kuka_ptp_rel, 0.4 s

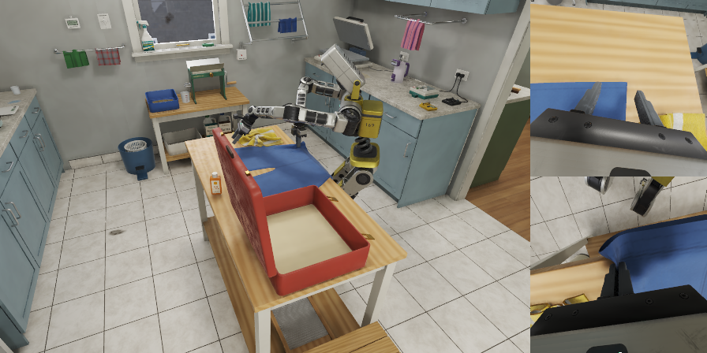R joints 99 1 -104 100 -83 75 -121, 328 73 874, 0 0 -100, -62 79 0, 4. L joints 103 18 -122 59 -102 57 73, 692 211 931, 56 24 -79, 40 -92 0, 59. Torso joints 357. Base. Camera 47 1817 1818, 23 -80 -56, -96 -27 -1

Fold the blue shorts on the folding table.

R: PTP_REL {A1 0.02, A2 -0.02, A3 0.00, A4 0.03, A5 -0.01, A6 0.00, A7 0.05}
R: GRIP(0.0)
L: PTP_REL {A1 -4.31, A2 -1.56, A3 -0.92, A4 -1.69, A5 -2.72, A6 -3.07, A7 2.64}
